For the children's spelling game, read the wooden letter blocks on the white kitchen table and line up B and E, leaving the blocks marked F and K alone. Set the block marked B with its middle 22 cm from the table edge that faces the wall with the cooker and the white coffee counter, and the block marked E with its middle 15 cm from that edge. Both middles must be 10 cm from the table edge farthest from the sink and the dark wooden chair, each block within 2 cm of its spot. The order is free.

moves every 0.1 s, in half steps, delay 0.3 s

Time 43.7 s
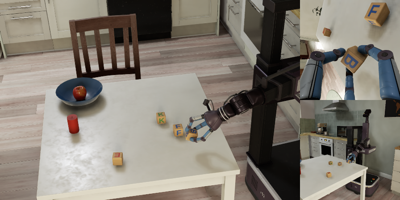C532 R529797650418557501557582499035t500481645i526513646m474513646e601762663

R473538458503494475500
R484528479502498480500
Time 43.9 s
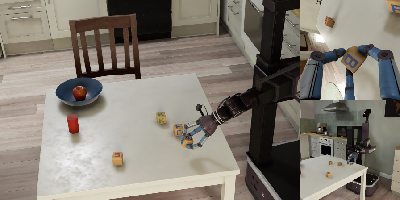C532 R524799641420560494560580505035t500481645i526513646m474513646e594762658

hold
R499504498
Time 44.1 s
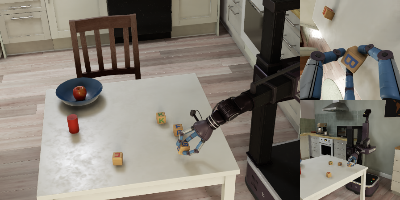C532 R520802634425565491565576508035t500481645i526513646m474513646e587762653

hold
hold
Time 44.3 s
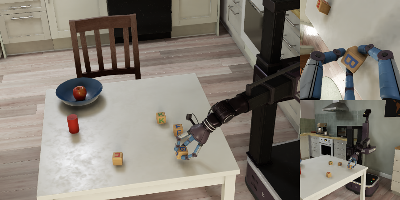C532 R518805632429570491570571509035t500481645i526513646m474513646e583762651

R497508502501500494500t500501499
R495516503501500487500
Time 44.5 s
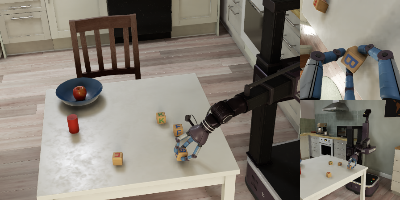C532 R518806631431571491571570509035t500481645i526513646m474513646e582762651

R495520503502500485500
R497516502501500487500t500501500i491497497m509498497
R498510501502500492500i497499499m503499499
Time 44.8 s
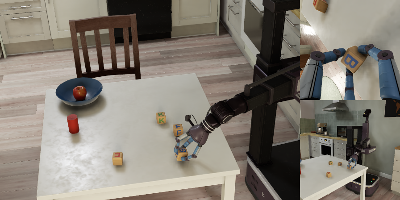C532 R518806632431572491571570509035t500481645i526513646m474513646e582762651

Rt500499500i501500500m499500500
Rt500499500i501501500m499501500
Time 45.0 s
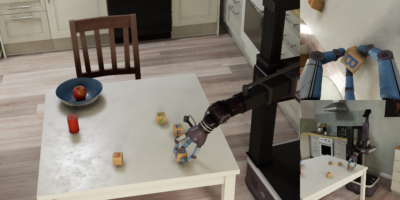C532 R518808632434575492574566509036t500480645i526513646m474513646e579762650

Rt500498500i501501500m499501500
Rt500497500i502502500m498502500
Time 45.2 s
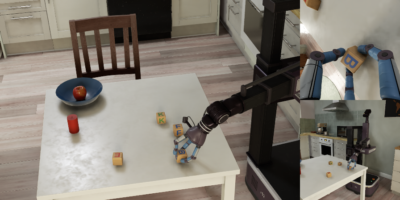C532 R517809632437577492576564510036t500480645i526513646m473513646e578762650

Rt500492500i505504500m495504500
Rt500484501i509507500m491507500
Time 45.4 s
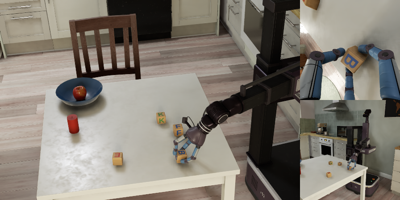C532 R517809632437577492576564510038t500479645i527513646m472513646e577762650

Rt500485501m493506500
Rt500489501i504503500m496503500
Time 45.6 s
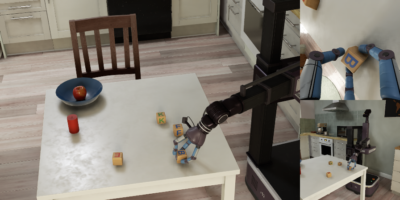C532 R517809632437577492577564510042t500477645i528514646m471514646e577762650

Rm500501500
Ri499500500
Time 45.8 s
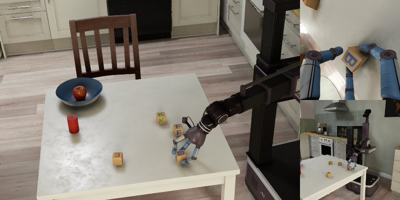C532 R517809632437577492576564510051t500471645i532517646m468517646e577762650

Rt500499500
Rt500499500
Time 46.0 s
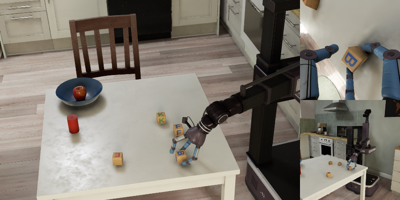C532 R517809632437577492576564510064t500462646i536520646m464520646e577762650

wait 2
R501488502498500508500
R503474501497500518500
R501454502496500531500
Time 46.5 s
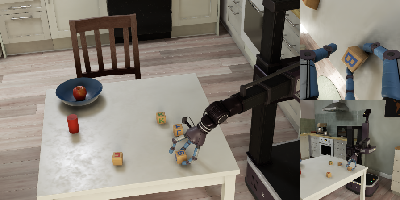C532 R517809632437577492576564510065t500460646i535520646m465520646e577762650

R496442500496500538500
R477442500495500536500
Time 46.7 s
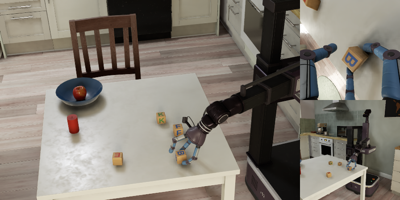C532 R517808632434575492574567509065t500460646i535520646m465520646e579762651

R457452499496502528500
R429470500497504518500
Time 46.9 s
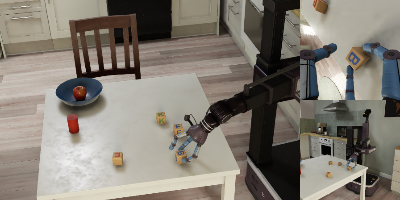C532 R517803632427567491567574509065t500460646i535520646m465520646e583762652

R407484499499508510500
R387492500500510504500
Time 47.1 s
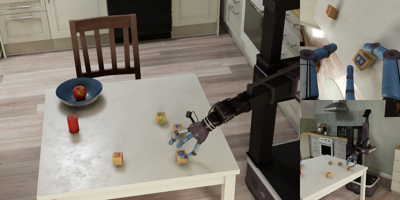C532 R514798632420560490559580507065t500460646i535520646m465520646e584762652

R375498500500514500500
R368500500500516500500
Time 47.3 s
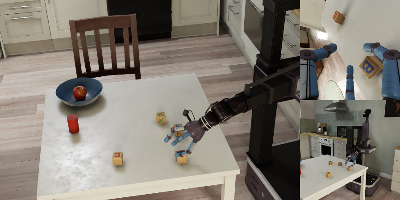C532 R509797632418557491557582507065t500460646i535520646m465520646e582762652

R367500499500518500500
R368498500500516500500
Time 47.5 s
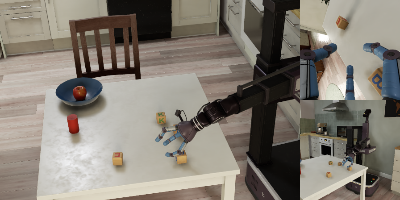C532 R500796632418556493556583505065t500460646i535520646m465520646e574762650

R372498500500514500500
R388500499500510500500
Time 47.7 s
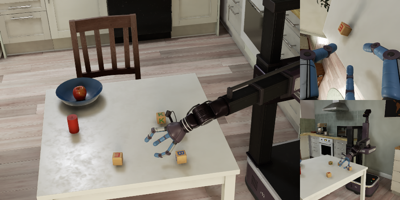C532 R488797632418556497556583502065t500460646i535520646m465520646e564762647

R406502500499508498500
R430508501500504496500
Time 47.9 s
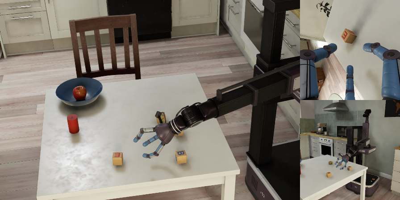C532 R477797633417556501556583499065t500460646i535520646m465520646e553762645

R452512499500502493500
R476510499500500493500
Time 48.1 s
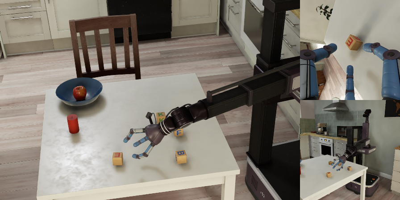C532 R468797633418557504557582498065t500460646i535520646m465520646e542762642

R490506499
hold
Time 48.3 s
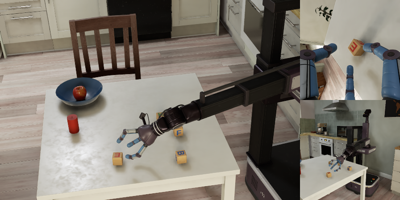C532 R461798633419558505558581497065t500460646i535520646m465520646e533762641

hold
R492506503500500496500
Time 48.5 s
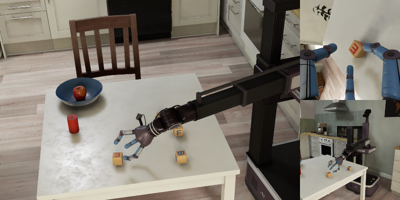C532 R460798633420559505559580497065t500460646i535520646m465520646e532762641

R483514503499500491500
R467530504497500481500
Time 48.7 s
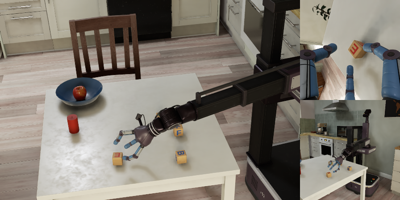C532 R460799633420560505560580497065t500460646i535520646m465520646e531762641

R460542504497500473500
R460544504498500471500
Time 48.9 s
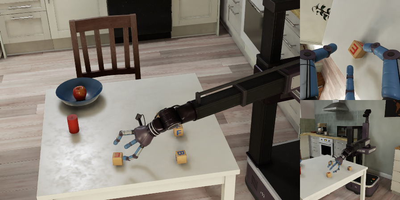C532 R459799633421561505560580497065t500460646i535520646m465520646e531762641

R468538501499500472500t500502500i498499500m502499500
R479526501499500479500t500505500i496498500m504498500
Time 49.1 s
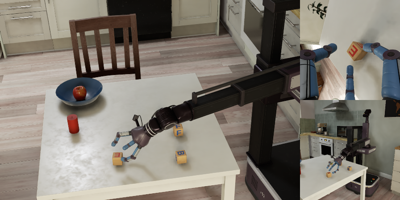C532 R457802633424565504565576496065t500460646i535520646m465520646e527762642

R487518501499500487500
Rt500504500i496498500m504498500
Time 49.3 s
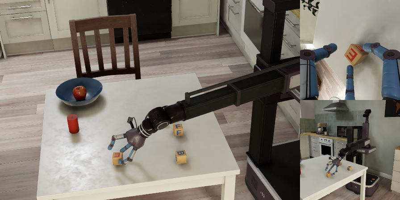C532 R453806634430571504571570496065t500460646i535520646m465520646e520762642

R497504499i496498499m504498499
Ri499499500m501499500
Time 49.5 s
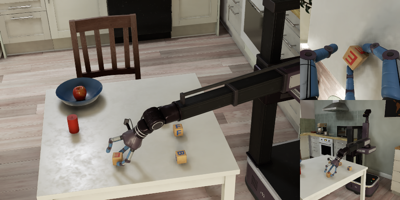C532 R451808634435576504576565495058t500464646i532519646m468519646e514762642

Rt500502500i497498500m503498500
Rt500506499i494496499m507496499
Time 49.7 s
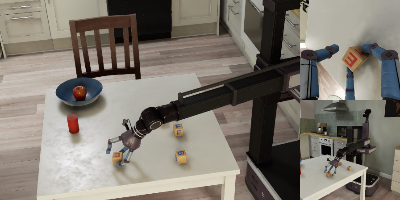C532 R451809634436576503576565495055t500465646i531518646m469518646e514762642

Rt500504500i497498500m503498500
Rt500508500i494497500m506496500
Rt500510501i501502501m499501501
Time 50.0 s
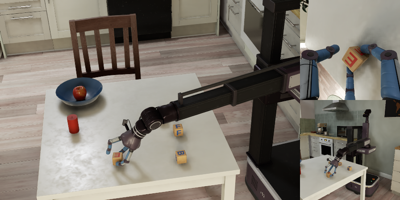C532 R451809634436576503576564495052t500466646i530517646m470517646e513762642

Rt500511500
Rt500508500i499500500m502500500
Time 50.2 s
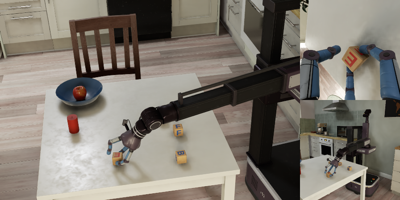C532 R451809634436576503576564495046t500470646i528515646m473515646e513762642

Rt500499499i494497498m507497498
Rt500501497i489494496m511494496
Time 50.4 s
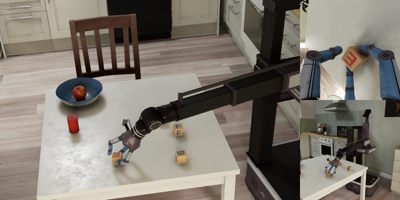C532 R451809634436576503576564495042t500474646i527515647m473514647e513762642

Rt500504496i487493495m513493495
Ri489495496m512494496
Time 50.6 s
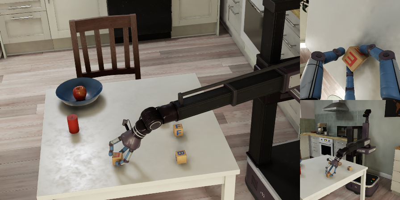C532 R451809634436576503576565495040t500479647i528516647m472516647e513762642

Ri489496497m511496496
hold
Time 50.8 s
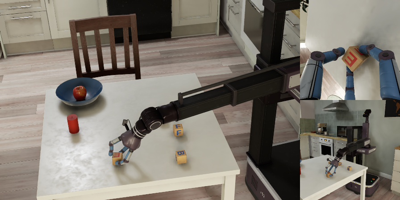C532 R451809634436576503576564495038t500478646i527515646m474514647e513762642

Rt500504499
Ri489495497
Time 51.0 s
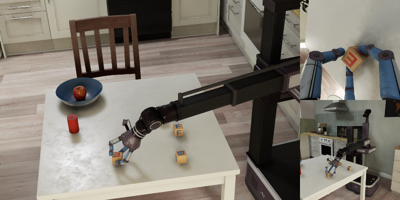C532 R451809634436576503576564495037t500479645i526514646m474513646e513762642

Rm511495497
hold
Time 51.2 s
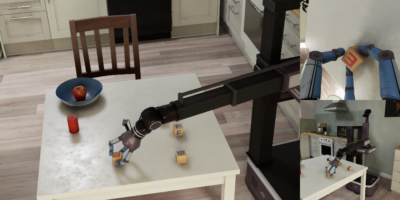C532 R451809634436576503576564495037t500479645i526514646m474513646e513762642

R502492499500500504500
R504480500501500513500
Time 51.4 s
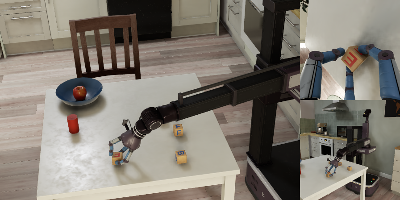C532 R451809634436576503576564495037t500479645i526514646m474513646e513762642

R512462500503500527500
R522444501502500537500m511495496
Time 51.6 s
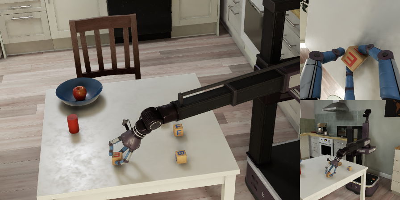C532 R451809634436576503576565495037t500479645i526513646m474513646e514762642

R540436501502500541500
R565440502502498537500
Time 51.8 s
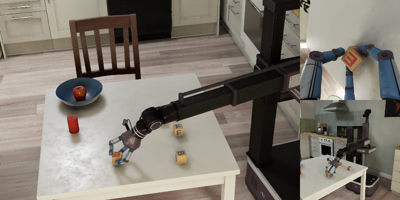C532 R451808634434575504575566495037t500479645i526513646m474513647e515762642

R593454501501496528500
R617472502501494516500
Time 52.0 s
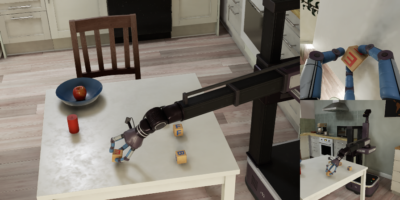C532 R452804634427568504568573496037t500478645i526513646m474513647e520762642

R631486503500492507500
R639496503501490502500
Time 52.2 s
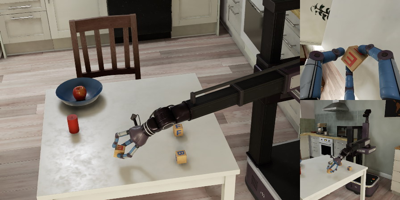C532 R456798634420559504559581496037t500478645i526513646m474512647e528762642

R641498503500488500500
R644500504500488500500
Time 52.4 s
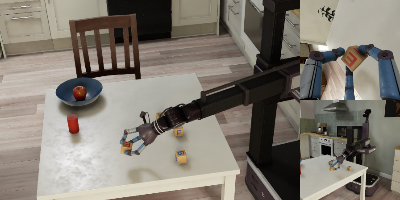C532 R465795634416554503554584498037t500478645i526513646m474512647e539762643

R644500504500488500500
R643500502502488499500
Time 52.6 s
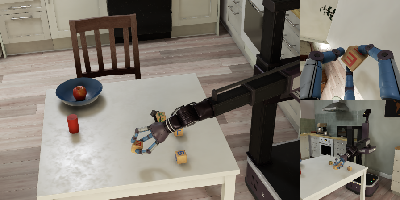C532 R477795634415553501553585499037t500478645i526513646m474512647e551762645

R641500503502488499500
R643500502499488498500
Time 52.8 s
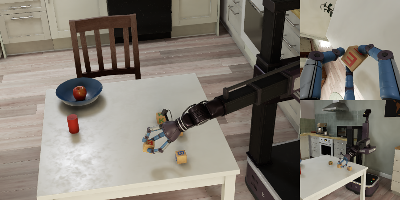C532 R489794634415553498553585501037t500478645i526513646m474512647e563762648

R637504504501490497500
R626508501500492496500
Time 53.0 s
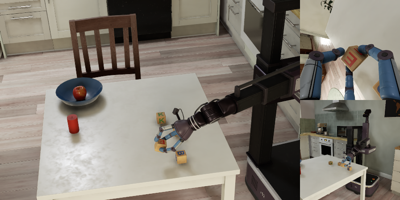C532 R504794634415553495553585504037t500478645i526513646m474512647e580762651

R603518502503494489500
R581534501503496479500t500504499i490494496m511495496
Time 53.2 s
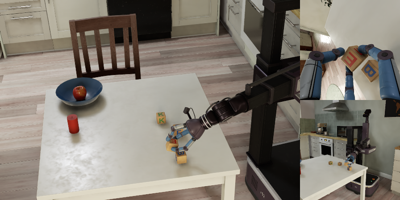C532 R513794634416553492553585505037t500478645i526513646m474512647e586762653

R552546500504498472500
R528552499505500466500
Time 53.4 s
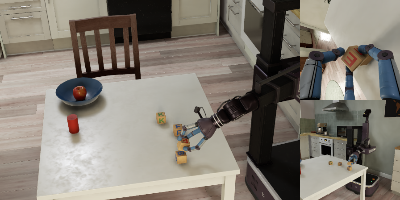C532 R524795634416554490553584507037t500478645i526513646m474512647e596762655

R509544499504500472500
R502528499502500480500
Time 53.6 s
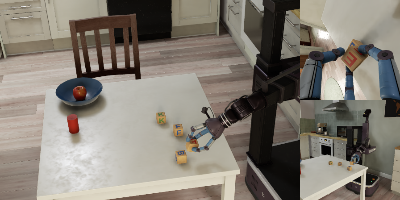C532 R533798635420559490558581508037t500478645i526513646m474512646e603762656

hold
hold
